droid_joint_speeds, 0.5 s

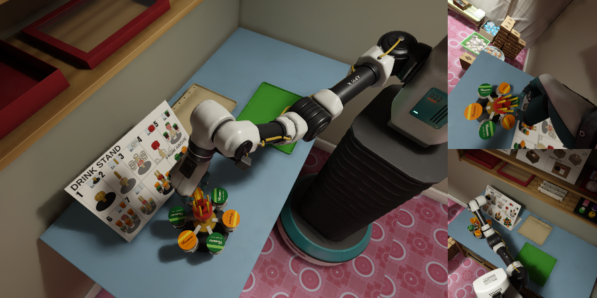R joints 75 8 50 7 -94 -8, 684 -302 1122, -12 -1 -99, 99 6 -12, 17, tips 15 25 124, 15 70 125, 6 44 74, -10 40 66, -21 39 60. Torso joints 368. Base. Camera 819 -67 1745, -37 -38 -84, -72 69 0

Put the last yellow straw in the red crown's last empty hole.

[0.02, 0.00, 0.00, 0.00, -0.02, 0.00, 0.82, 0.000, 0.000, 0.000, 0.000, 0.000, 0.000, 0.000, 0.000, 0.000, 0.000, 0.000, 0.000, 0.000, 0.000, 0.000, 0.000, 0.000, 0.000, 0.000]
